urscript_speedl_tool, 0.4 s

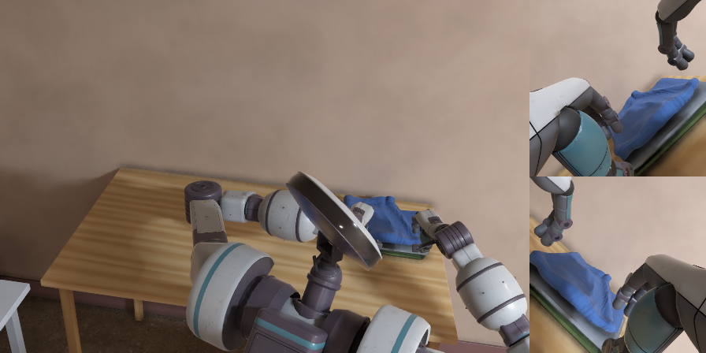R 552 1101 1493, 7 89 45, -10 -44 89, 45, tips 21 25 153, 30 91 154, 6 91 154. L 358 1101 1517, 7 89 45, -38 44 -81, 46, tips 22 -25 153, 29 -91 154, 6 -91 154. Base. Camera 1224, 3 52 86, 100 -5 0

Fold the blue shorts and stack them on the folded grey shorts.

speedl(in_tool([-0.018, 0.019, -0.042, 0.15, 0.05, -0.02]), a=5) # right
rq_move(109) # right
set_thumb([0.000, -0.034, 0.000]) # right
set_index([0.001, 0.029, 0.001]) # right
set_middle([0.000, 0.031, 0.002]) # right
speedl(in_tool([-0.016, -0.021, -0.038, -0.16, 0.03, 0.03]), a=5) # left
rq_move(108) # left
set_thumb([0.000, 0.034, 0.000]) # left
set_index([0.000, -0.032, 0.000]) # left
set_middle([0.001, -0.031, -0.001]) # left
set_base([0.000, 0.000, 0.000])
